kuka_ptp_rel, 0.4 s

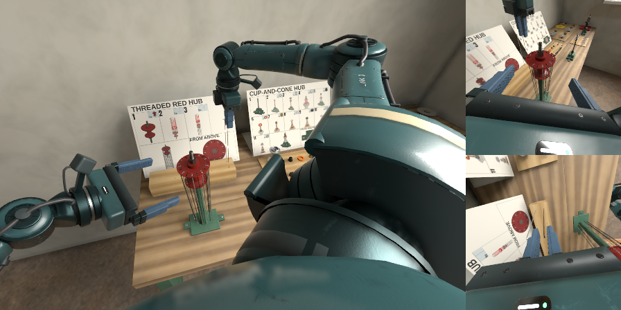R joints 117 81 -123 88 94 -84 135, 410 -526 280, 0 0 -100, -77 64 0, 15. L joints 79 12 -98 93 -44 20 -75, 373 -209 314, -17 -92 -34, -94 25 -21, 110. Torso joints 485. Base. Head -55 43. Camera 76 -68 658, 42 -60 -68, -82 -57 0

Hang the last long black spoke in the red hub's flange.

R: PTP_REL {A1 -0.07, A2 0.01, A3 -0.02, A4 0.01, A5 -0.01, A6 0.09, A7 -0.01}
R: GRIP(0.3)
